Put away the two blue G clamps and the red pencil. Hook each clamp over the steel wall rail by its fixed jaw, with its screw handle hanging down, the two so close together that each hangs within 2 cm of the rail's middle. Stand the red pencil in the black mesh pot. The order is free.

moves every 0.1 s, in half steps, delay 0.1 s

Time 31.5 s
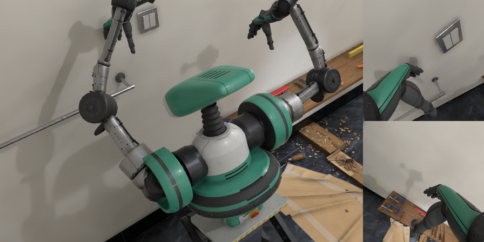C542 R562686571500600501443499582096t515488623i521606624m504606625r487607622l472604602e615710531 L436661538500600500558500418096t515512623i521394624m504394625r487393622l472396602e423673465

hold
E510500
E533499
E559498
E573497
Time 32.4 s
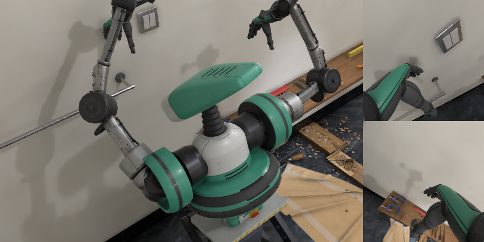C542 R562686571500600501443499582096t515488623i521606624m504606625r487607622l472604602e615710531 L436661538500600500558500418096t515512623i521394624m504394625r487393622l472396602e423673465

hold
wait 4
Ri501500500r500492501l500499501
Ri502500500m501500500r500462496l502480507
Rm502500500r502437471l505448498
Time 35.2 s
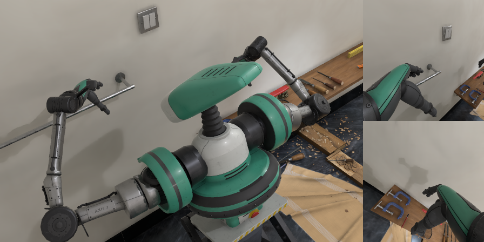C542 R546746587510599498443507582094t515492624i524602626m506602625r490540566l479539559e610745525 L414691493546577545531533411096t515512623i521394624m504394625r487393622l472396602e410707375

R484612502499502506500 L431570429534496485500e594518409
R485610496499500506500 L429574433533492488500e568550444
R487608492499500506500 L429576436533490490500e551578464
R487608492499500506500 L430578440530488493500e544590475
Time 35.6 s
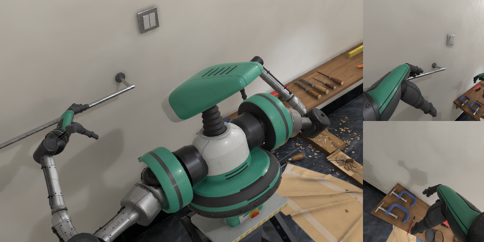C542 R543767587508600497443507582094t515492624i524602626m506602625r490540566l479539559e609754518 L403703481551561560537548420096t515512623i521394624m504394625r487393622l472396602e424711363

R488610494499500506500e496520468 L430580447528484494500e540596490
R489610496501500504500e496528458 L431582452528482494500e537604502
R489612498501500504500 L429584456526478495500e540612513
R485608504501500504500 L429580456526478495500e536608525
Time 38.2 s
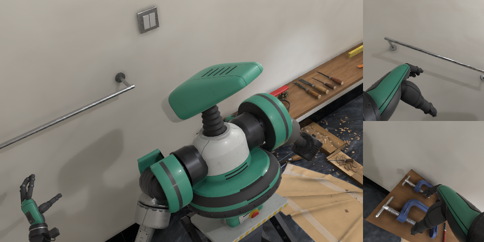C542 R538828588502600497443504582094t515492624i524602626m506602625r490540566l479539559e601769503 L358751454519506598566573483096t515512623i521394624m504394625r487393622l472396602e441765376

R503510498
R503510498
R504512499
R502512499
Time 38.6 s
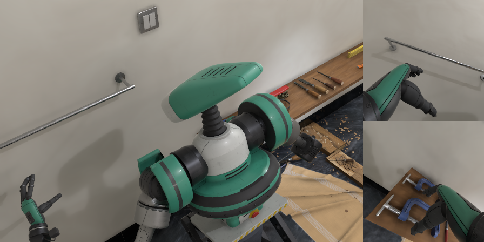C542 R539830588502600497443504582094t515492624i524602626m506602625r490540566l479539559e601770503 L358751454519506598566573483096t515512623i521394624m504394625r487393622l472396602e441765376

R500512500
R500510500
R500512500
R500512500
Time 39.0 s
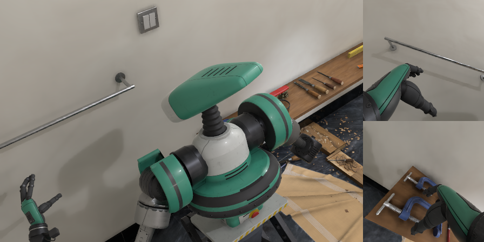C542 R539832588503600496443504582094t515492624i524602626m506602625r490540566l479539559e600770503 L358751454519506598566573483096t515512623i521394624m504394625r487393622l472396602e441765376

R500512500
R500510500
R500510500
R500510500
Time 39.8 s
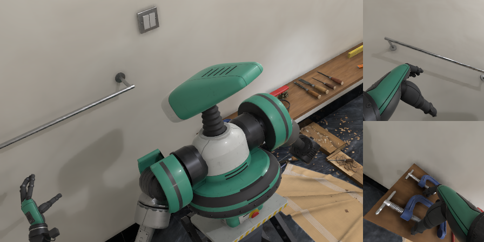C542 R539837588502600497443504582094t515492624i524602626m506601625r490540566l479539559e599771502 L358751454519506598566573483096t515512623i521394624m504394625r487393622l472396602e441765376

R502498499
hold
hold
hold
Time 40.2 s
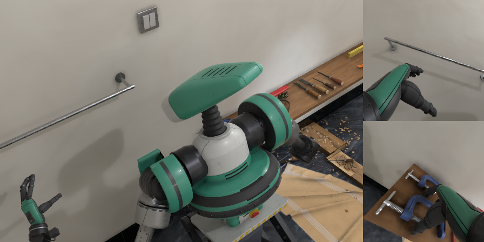C542 R539837588502600497443504582094t515492624i524602626m506602625r490540566l479539559e599771502 L358751454519506598566573483096t515512623i521394624m504394625r487393622l472396602e441765376

hold
Rt500504500i500496500m500495500
Rt500505500
Ri500496500m500495500
Rt500504499i500497499m500495500
Rt500504500i500496500m500495500
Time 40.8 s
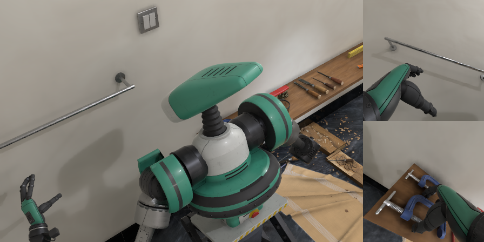C542 R539837588503600497443504582085t515497624i524597626m506598625r490540566l479539559e599771502 L358751454519506598566573483096t515512623i521394624m504394625r487393622l472396602e441765376

Rt500505500i500496500m500495500
Rt500506500i500495500m500495500
Rm500495500
Rt499500500i500496500m500495500
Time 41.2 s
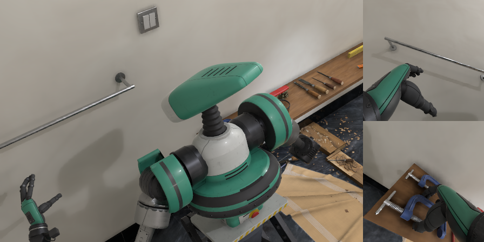C542 R539837588503600497443504582074t515502624i523591625m506592625r490540566l479539559e599771502 L358751454519506598566573483096t515512623i521394624m504394625r487393622l472396602e441765376

Rt500502500i500499500m500499500
Rt500512500i500495500m500495500r500500499
Rt501526499i499489500m500490499r500500497l500500498
Rt502536496i499484500m500484498
Ri499483500r500500497l501500497
Rt502534495i499482499m500482498r500500497
Rl501501498
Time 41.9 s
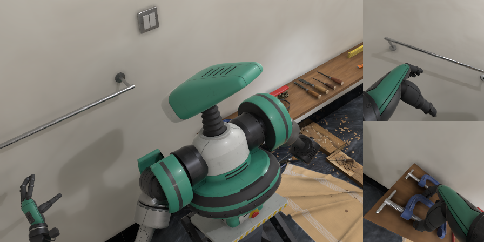C542 R539837588503600497443504582070t515505624i524590625m506590625r490540563l479539557e599771502 L358751454519506598566573483096t515512623i521394624m504394625r487393622l472396602e441765376

Rr500500497l500500498
hold
Rr500501497l500500498
R500494497
R502480496r500501498l500501498
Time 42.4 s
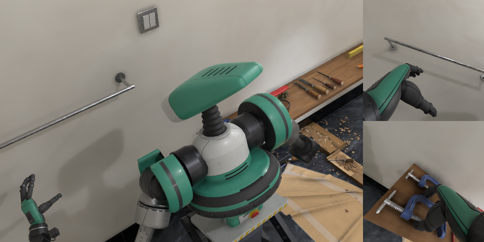C542 R539837588503600497443504582070t515505624i524590625m506590625r490540559l479539554e599771502 L358751454519506598566573483096t515512623i521394624m504394625r487393622l472396602e441765376

R504460492
R506438488501498502500r500501498l500501498
R502418476506496501500
R487404462511492502500
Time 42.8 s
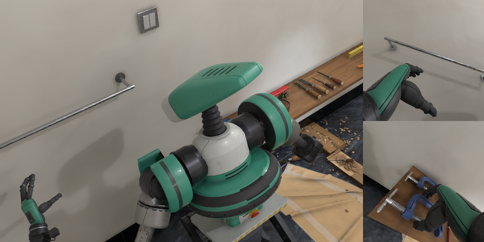C542 R540828586502600497442503582070t516505624i524590625m506590625r490542557l478541552e604768500 L358751454519506598566573483096t515512623i521394624m504394625r487393622l472396602e441765376

R469408448520488503500r499502499l500501499
R449426438527484502500
R432448433532480503500
R425464434534480505500
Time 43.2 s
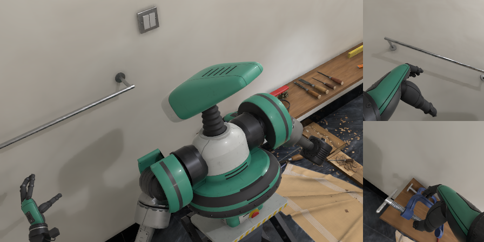C542 R533813577500599510436492577070t516505624i524590625m506590625r490543556l478542551e607766493 L358751454519506598566573483096t515512623i521394624m504394625r487393622l472396602e441765376

R425472434534478505500
R425474434534478505500
R425474434535478506500
R426476435535480506500
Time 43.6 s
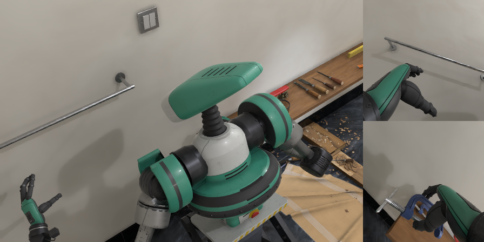C542 R517807565495594533426474562070t516505624i524589625m506590625r490543556l478542550e604770482 L358751454519506598566573483096t515512623i521394624m504394625r487393622l472396602e441765376

R426476435535478506500
R425476437534478505500
R426476438534478505500
R427474437534478505500
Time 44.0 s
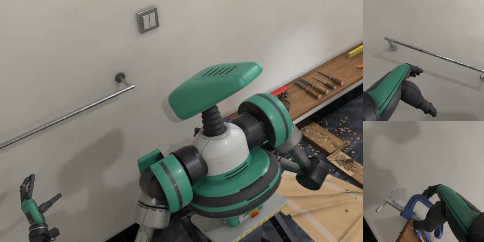C542 R499802551484581556418457538070t517504624i524589625m506589625r489543556l478542550e596773468 L358751454519506598566573483096t515512623i521394624m504394625r487393622l472396602e441765376

R427474437534478505500t499535495i499483500m500484497
R427472437532476506500
R427468440532476506500
R427464440532474506500
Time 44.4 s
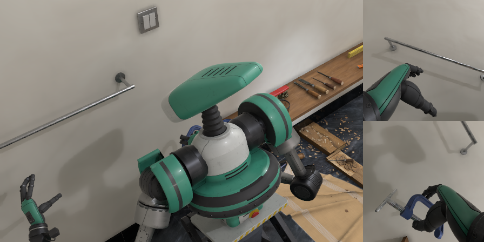C542 R485797540473568568415450516070t517504624i524589625m506589625r489543556l478542550e591774461 L358751454519506598566573483096t515512623i521394624m504394625r487393622l472396602e441765376

R428460441532472506500
R428458441529472506500
R428452441526470505500
R428450441526470505500
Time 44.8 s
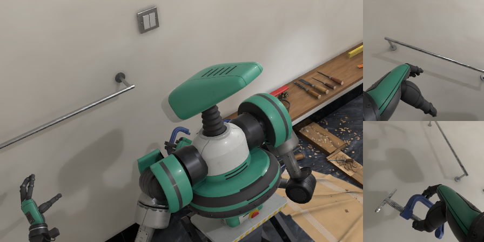C542 R469789528457550575417446488070t517504624i524589625m507589625r489543556l478542550e586776461 L358751454519506598566573483096t515512623i521394624m504394625r487393622l472396602e441765376

R430446443526468505500
R431442445525468504500
R431438445525466504500
R432438446525466504500
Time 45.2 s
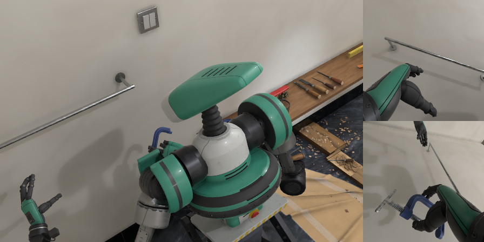C542 R453778517440535572424448461070t517504624i524589625m507589625r489543556l478542550e582782476 L358751454519506598566573483096t515512623i521394624m504394625r487393622l472396602e441765376

R432438446524464502500t498535495
R432438446524464502500
R433438448524466502500
R432436449524466502500
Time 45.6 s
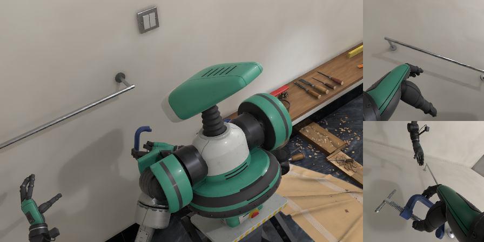C542 R435763504422520559439457433070t517504624i524589625m507589625r489543556l478542550e565783508 L358751454519506598566573483096t515512623i521394624m504394625r487393622l472396602e441765376

R432436449524464502500
R430436450524464502500
R430436450524466502500
R430436450524466502500
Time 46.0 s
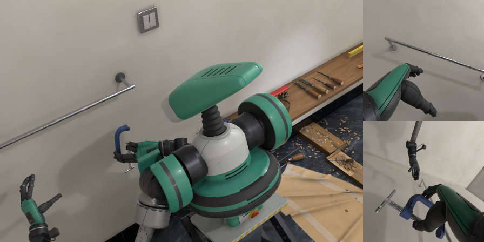C542 R422751495411511544455468417070t517504624i524589625m507589625r489543556l478542550e550775525 L358751454519506598566573483096t515512623i521394624m504394625r487393622l472396602e441765376

R428436451526466501500
R427434453526466501500
R425434454523466500500
R424436455523468500500
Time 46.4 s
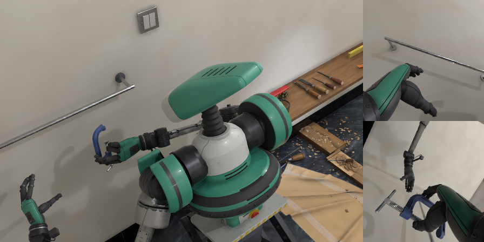C542 R406738484403503523477483404070t517505624i525589625m507589625r489543556l478542550e528752540 L358751454519506598566573483096t515512623i521394624m504394625r487393622l472396602e441765376

R417440460520472500500
R415448467516480501500
R416458475510486500500
R425470484
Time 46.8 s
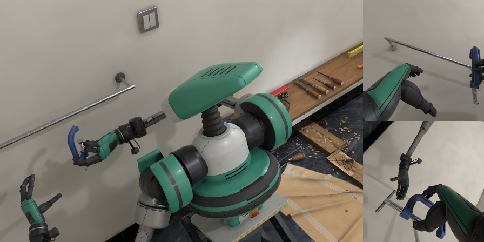C542 R389726474400500503497497400070t516505624i525589626m507589625r489543556l478542550e509723540 L358751454519506598566573483096t515512623i521394624m504394625r487393622l472396602e441765376

R438476491500498500500
R455484496
R470486500
R486490501500502500500
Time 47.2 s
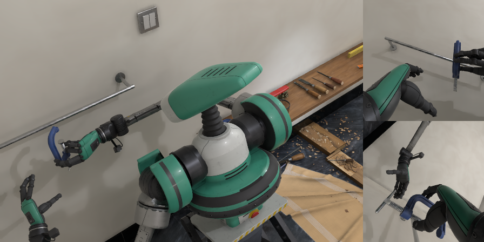C542 R376722471400500499501499400070t516505624i525589626m507590625r489543556l478542550e500714531 L358751454519506598566573483096t515512623i521394624m504394625r487393622l472396602e441765376

hold
hold
hold
hold
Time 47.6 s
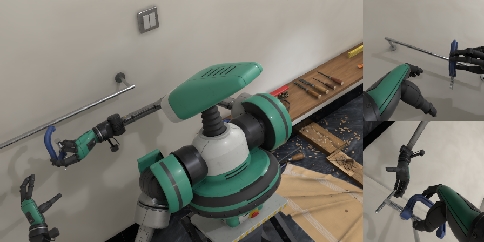C542 R374722471400500500500499400070t516505624i525589626m507589625r489543556l478542550e498713529 L358751454519506598566573483096t515512623i521394624m504394625r487393622l472396602e441765376

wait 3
R496498508
R489498516501502502500
R484500525502504503500
R482502529504506502500
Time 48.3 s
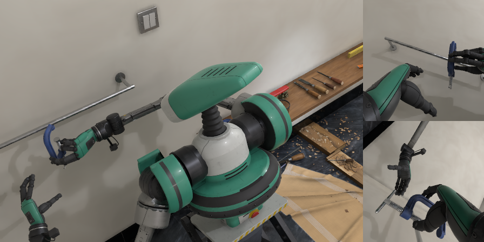C542 R373722473400499501499500400070t516505624i525589626m507590625r489543556l478542550e498713529 L358751454519506598566573483096t515512623i521394624m504394625r487393622l472396602e441765376

R478502534503506500500
R475500534501504502500
R475498536
R475496536
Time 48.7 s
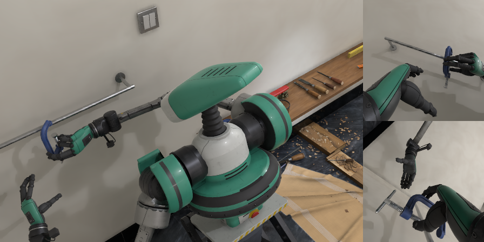C542 R367723481400498504496501400070t516505624i525589626m507589625r489543556l478542550e496713526 L358751454519506598566573483096t515512623i521394624m504394625r487393622l472396602e441765376

R477496532
R480500527
R487504520
R491506514500502500500
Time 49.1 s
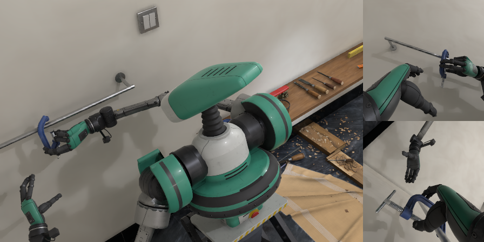C542 R363723487400498504496501400070t516505624i525589626m507589625r489543556l478542550e494712523 L358751454519506598566573483096t515512623i521394624m504394625r487393622l472396602e441765376

R495504506
R498502504
hold
hold
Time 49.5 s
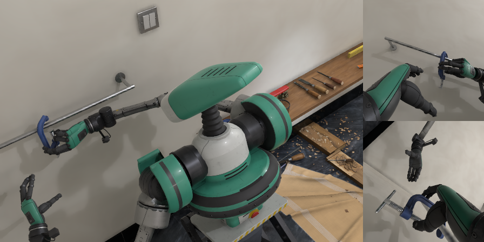C542 R362725488400499505495501400070t516505624i525589626m507589625r489543556l478542550e494713522 L358751454519506598566573483096t515512623i521394624m504394625r487393622l472396602e441765376

hold
R502496499
hold
R503496498
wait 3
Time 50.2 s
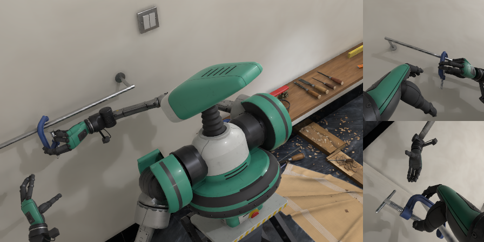C542 R363725488400499505495501400070t516505624i525589626m507589625r489543556l478542550e494713522 L358751454519506598566573483096t515512623i521394624m504394625r487393622l472396602e441765376

R502500499
R503504500t498526498i499487500m500488499
Rt499509500i499496500m500496500
Rt500499500i500501500m500501500
Rt500499500
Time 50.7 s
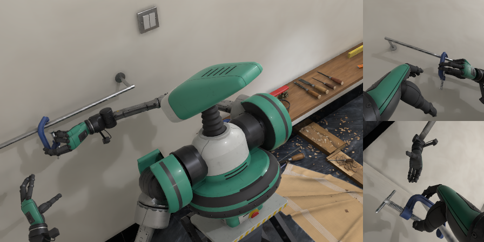C542 R363725488400498505495501400071t516504624i525589625m507590625r489543556l478542550e494714522 L358751454519506598566573483096t515512623i521394624m504394625r487393622l472396602e441765376

Rt499499500i500502500m500502500
Rt499499500i500502500m500502500
Rt499494500i500506500m500506500r500499501l500499501
Rt499489500i499510500m499510500r500499502l501497503
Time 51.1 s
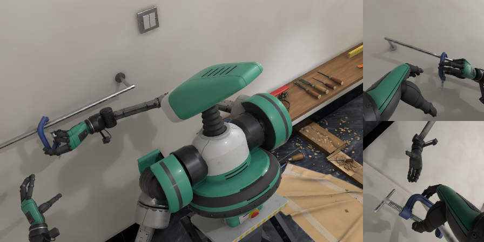C542 R363725488400498505495501400076t516501624i525592625m507592625r489543556l478542550e494714522 L358751454519506598566573483096t515512623i521394624m504394625r487393622l472396602e441765376

Rt499491500r500498506l500499504
Rt499496500i499504500m499504500r500499504l501498504
Rm500501500r500498506l501500505
Rr500499505
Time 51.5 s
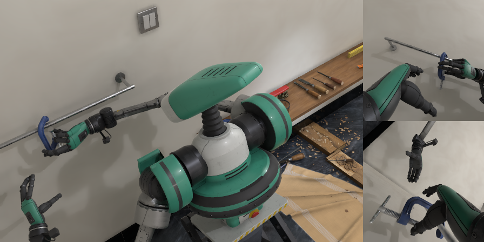C542 R363725488400498505495501400096t515491624i524602625m506601625r490541560l478540554e494714522 L358751454519506598566573483096t515512623i521394624m504394625r487393622l472396602e441765376

Rr500499505l501500504
Rr500500502l500500502
Rr500500501
hold
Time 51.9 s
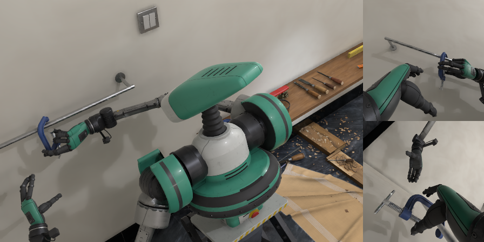C542 R363725488400498505495501400095t515492624i524602626m506602625r490540566l479539559e494714522 L358751454519506598566573483096t515512623i521394624m504394625r487393622l472396602e441765376

hold
R500500500
R498500501
hold
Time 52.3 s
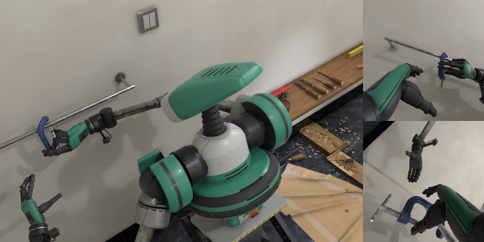C542 R363725488400498505495501400095t515492624i524602626m506602625r490540566l478539559e494714522 L358751454519506598566573483096t515512623i521394624m504394625r487393622l472396602e441765376

hold
hold
hold
hold
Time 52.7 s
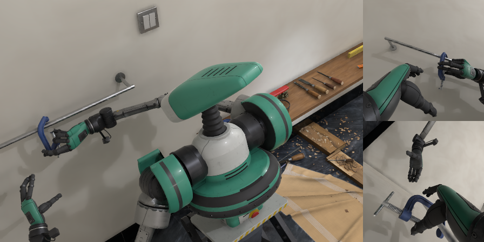C542 R363725488400498505495501400095t515492624i524602626m506602625r490540566l478539559e494714522 L358751454519506598566573483096t515512623i521394624m504394625r487393622l472396602e441765376

hold
hold
hold
hold
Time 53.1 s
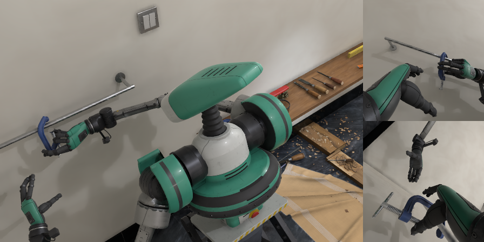C542 R363725488400498505495501400095t515492624i524602626m506602625r490540566l478539559e494714522 L358751454519506598566573483096t515512623i521394624m504394625r487393622l472396602e441765376

R504500499
R524502499
R550504497
R577510492
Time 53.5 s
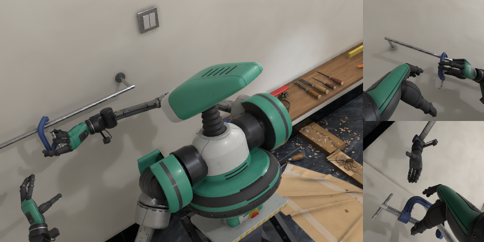C542 R364726488400498505495501400095t515492624i524602626m506602625r490540566l478539559e495714524 L358751454519506598566573483096t515512623i521394624m504394625r487393622l472396602e441765376

R595518486
R605528483496502501500
R607532489492508499500
R599532505483516498500
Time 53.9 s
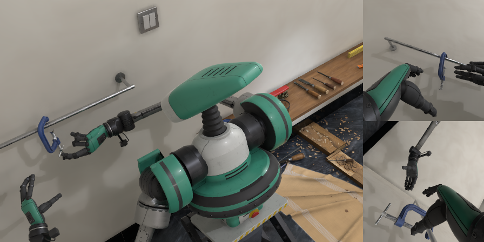C542 R382729486400498506494500400095t515492624i524602626m506602625r490540566l478539559e508722539 L358751454519506598566573483096t515512623i521394624m504394625r487393622l472396602e441765376

R590528523479524498500
R576524538474528499500
R563518547472530499500e577612479
R556518551472532499500
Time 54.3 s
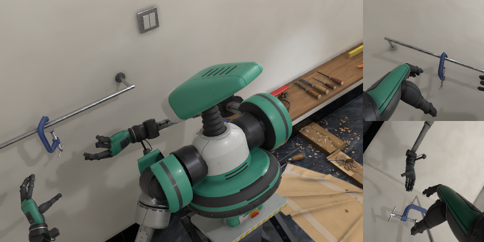C542 R401736490402502521479487403095t515492624i524602626m506602625r490540566l478539559e526745543 L358751454519506598566573483096t515512623i521394624m504394625r487393622l472396602e441765376

R554516552472532499500
R554518552473532498500
R554516555473532498500
R554518555472534499500
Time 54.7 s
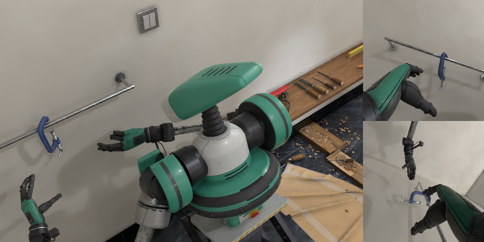C542 R413740500409509540459469414095t515492624i524602626m506602625r490540566l478539559e540764536 L358751454519506598566573483096t515512623i521394624m504394625r487393622l472396602e441765376

R552518553472534499500
R552518553472534499500
R552518556473532498500
R554520555472532496500
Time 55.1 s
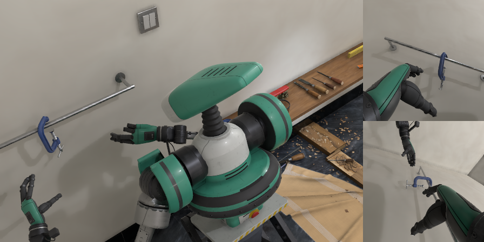C542 R427745513422522559439454436095t515492624i524602626m506602625r490540566l478539559e555778520 L358751454519506598566573483096t515512623i521394624m504394625r487393622l472396602e441765376

R555520556472532496500
R556522555470532497500
R558526557470532497500
R560530557469532496500
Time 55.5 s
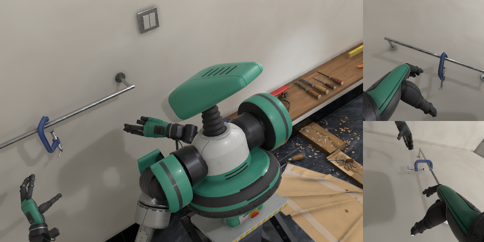C542 R439750524436536568427445460095t515492624i524602626m506602625r490540566l478539559e563783508 L358751454519506598566573483096t515512623i521394624m504394625r487393622l472396602e441765376

R562532559470530493500
R564534559470530493500
R567538559468528494500
R570542560467528492500
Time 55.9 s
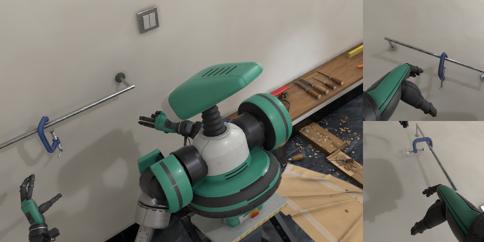C542 R452755535450550570420442484095t515492624i524602626m506602625r490540566l478539559e569784502 L358751454519506598566573483096t515512623i521394624m504394625r487393622l472396602e441765376

R571544561467526492500
R574546562467526492500
R575550563467526492500
R577550562467524490500
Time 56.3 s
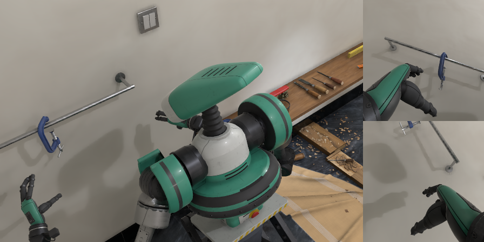C542 R468765547465568564417445513095t515492624i524602626m506602625r490540566l478539559e578783497 L358751454519506598566573483096t515512623i521394624m504394625r487393622l472396602e441765376

R577552562467524490500
R578552564466524491500
R578552564466524491500
R578550564468524491500
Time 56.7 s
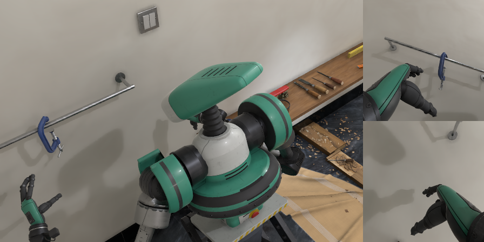C542 R485776559479584551419456539095t515492624i524602626m506602625r490540566l478539559e586780497 L358751454519506598566573483096t515512623i521394624m504394625r487393622l472396602e441765376

R578552564468524491500
R578550564466522491500
R578550564466522491500
R579552565468522491500
